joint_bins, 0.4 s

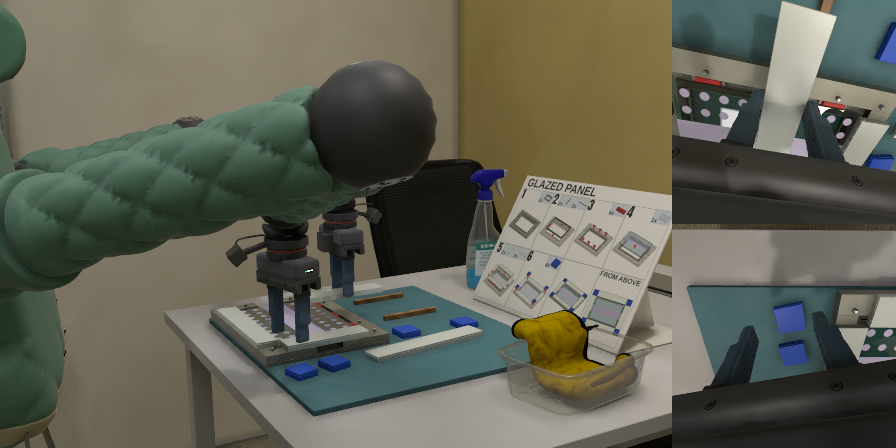R joints 113 41 -112 135 -83 74 69, 523 -87 94, 0 0 -100, -36 93 0, 56. L joints 101 46 -103 115 95 -82 -105, 696 157 85, 0 0 -100, 11 -99 0, 39. Torso joints 490. Camera 233 -1225 476, 31 94 -18, 95 -32 -3

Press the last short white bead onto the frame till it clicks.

128 128 128 128 128 128 128 129 133 165 124 156 124 125 119 73 128
